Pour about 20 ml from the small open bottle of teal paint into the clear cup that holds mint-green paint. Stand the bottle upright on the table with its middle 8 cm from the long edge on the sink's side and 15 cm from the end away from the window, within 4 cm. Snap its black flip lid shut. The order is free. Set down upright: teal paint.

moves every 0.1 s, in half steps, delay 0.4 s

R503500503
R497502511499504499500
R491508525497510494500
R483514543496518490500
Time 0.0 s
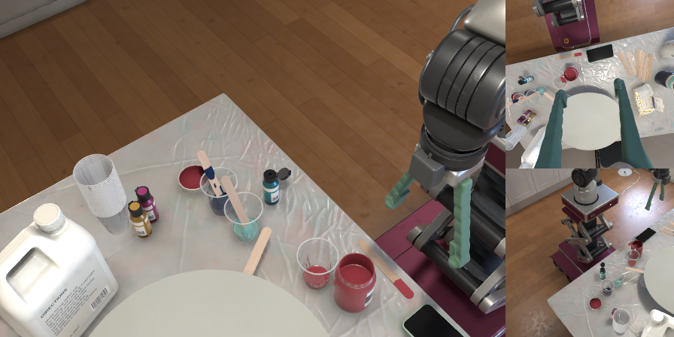C552 R544661353500600501558500419096e604561414

R474520557495526486500
R469524567492530483500
R467524571492532483496
R467524571492532483500
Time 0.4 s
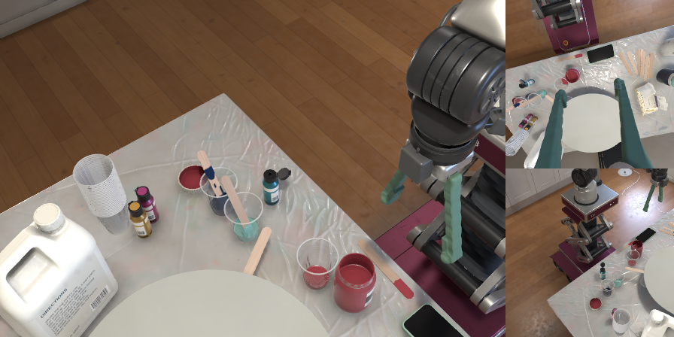C552 R543663357503600499554498416096e603561414

R467526571492530483493
R466526572492532483500
R467524571494532481497
R467526571494530481500
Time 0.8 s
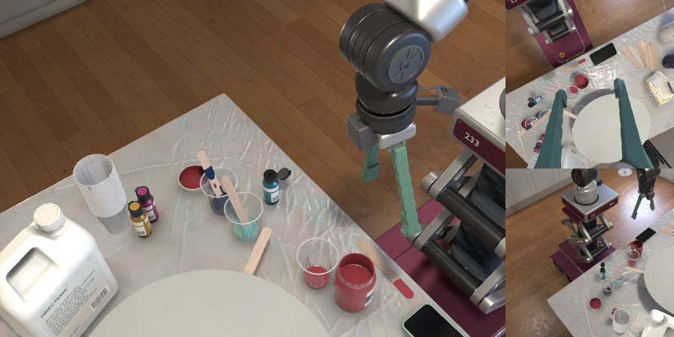C552 R535668371515599492532487406093e597562418

R466526569492530483497
R466526569492532483500
R467524571494532484496
R467526571495532483500
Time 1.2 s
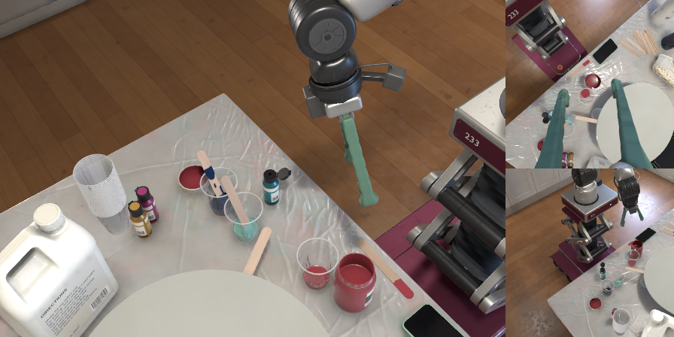C552 R528674386526595481506479402086e587564421

R467526571494532481496
R466526572492530483500
R465524571492530483497
R466524569492532483500
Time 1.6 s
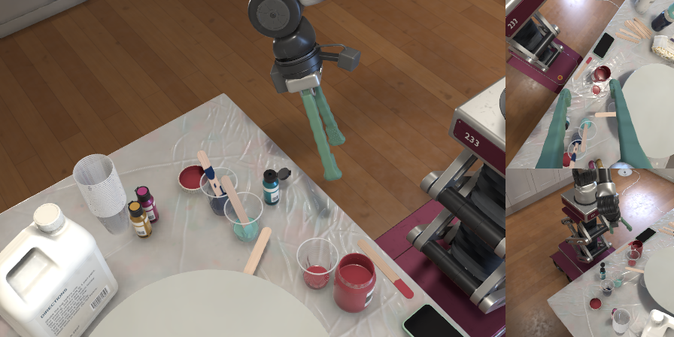C552 R520680401532590469480475405079e575569426

R466526569494532484496
R466526569494532484500
R466526569492532483497
R465526571492532483500
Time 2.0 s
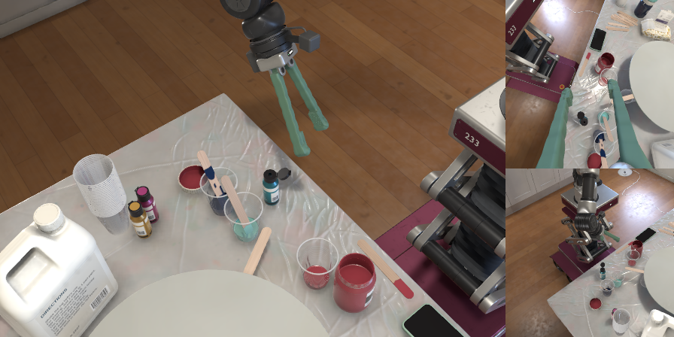C552 R512686417536582456454474415072e562578433

R465526571492532483500
R466528569492532483500
R466530567494530484495
R465536562494530484500e454588542
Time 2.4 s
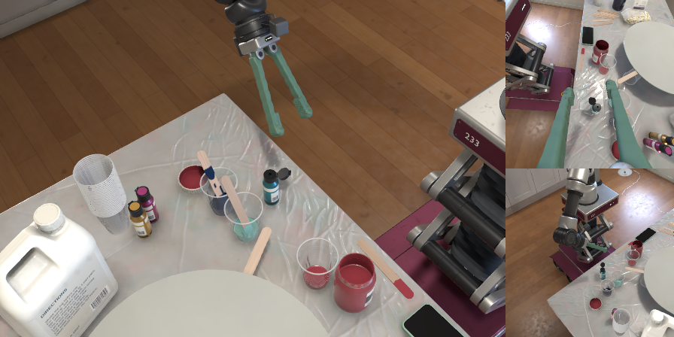C552 R504692431534575443432478430065e550588444

R467542558492532483500
R473552541492532483500
R479564519494532484500
R489570491495530486500
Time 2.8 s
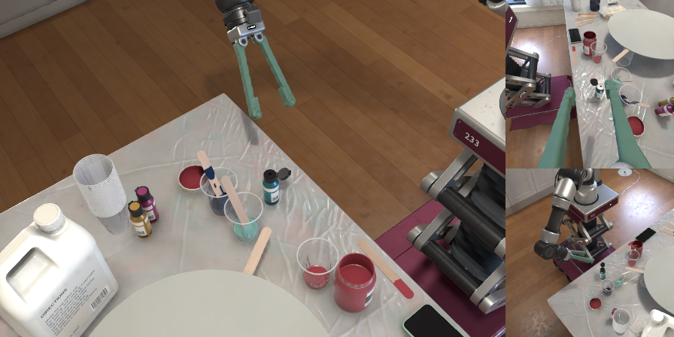C552 R496699447529567432415485449060e541602457

R501566463493526487497
R507558455496518493500
R510546461
R508530476
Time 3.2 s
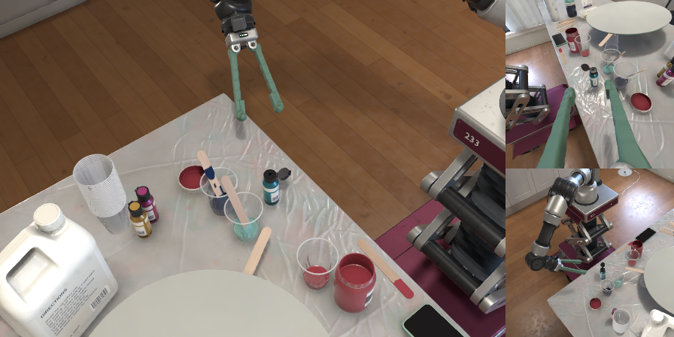C552 R490711453520560423404495472060e535618467

R505512490501500499500
hold
hold
hold
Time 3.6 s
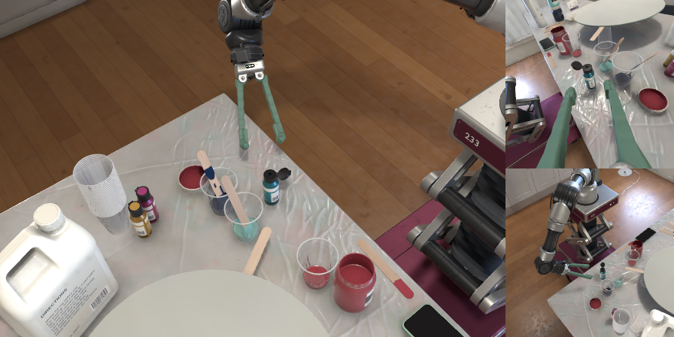C552 R491723444515557419402499482057e533623466

R503498503
hold
R504496504
hold
hold
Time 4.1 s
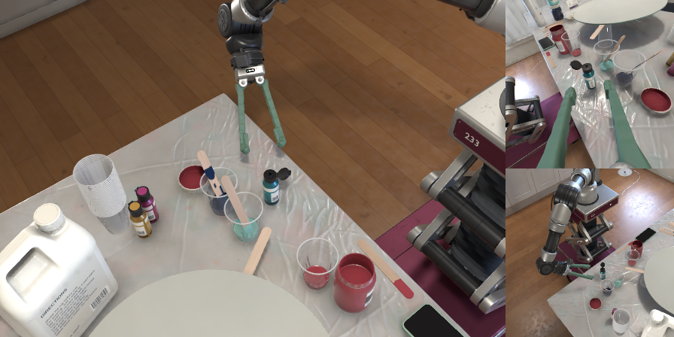C552 R491724444515557419402500482057e533624465

hold
R506512483
R510526464
R511538447
R512542440
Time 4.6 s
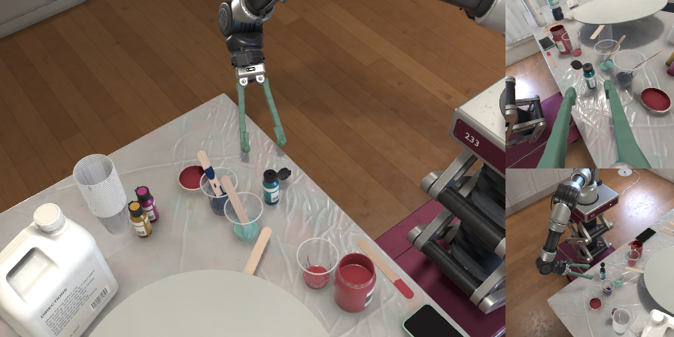C552 R491724444515557419402500482057e533623466

R512538445e482534454
R510534452500500500493
R510526464
R508516476
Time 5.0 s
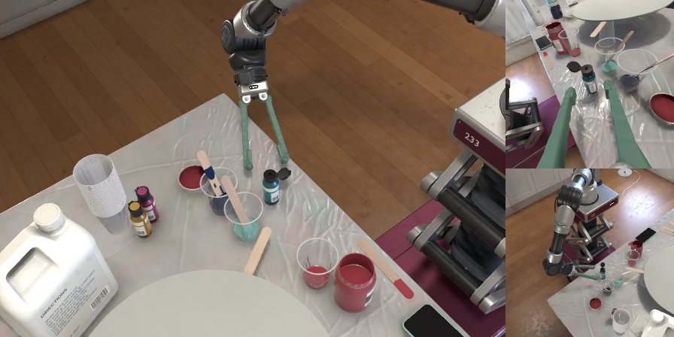C552 R492730435515557419402500482057e531625462

R505506490
R503502497
hold
R503498500500500500477
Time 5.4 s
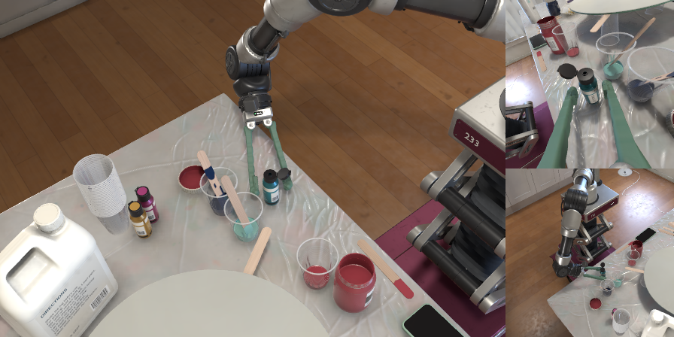C552 R494737426515557419402500481050e529628456

hold
hold
hold
R503498503499500501496
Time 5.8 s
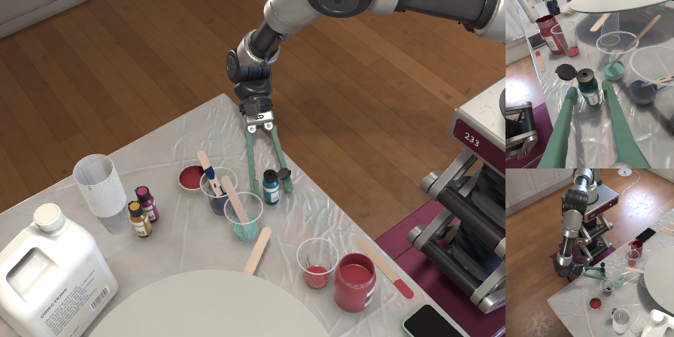C552 R495738425515557419402500482050e529628455

hold
hold
hold
hold
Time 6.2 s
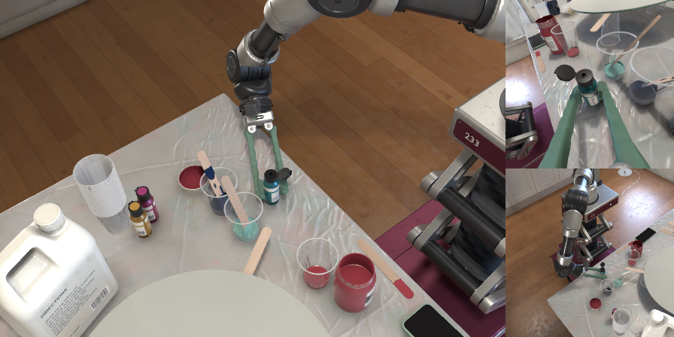C552 R495738424515557419402500481030e529628455

hold
R501498499
hold
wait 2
R501478501
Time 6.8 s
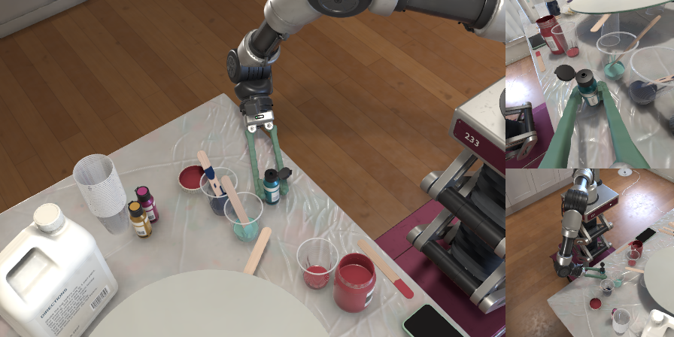C552 R495738425515557419402500482030e529628456

R501458501501502499500
R504452502498506489500
R504454502492508480500
R503456503488510475500
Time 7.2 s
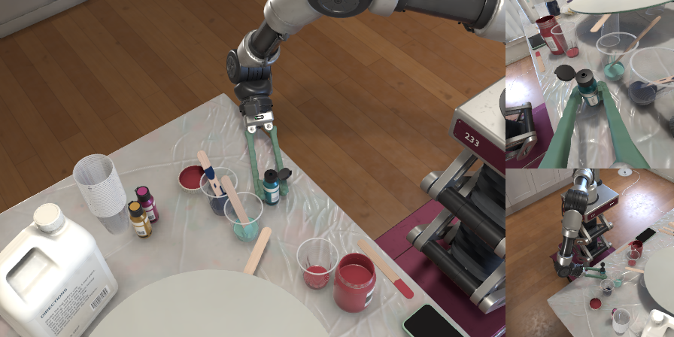C552 R494738424515557419402500481030e529628455

R503454500487514471500
R503454497487514471500
R503456497487514471500
R502458493487514471500
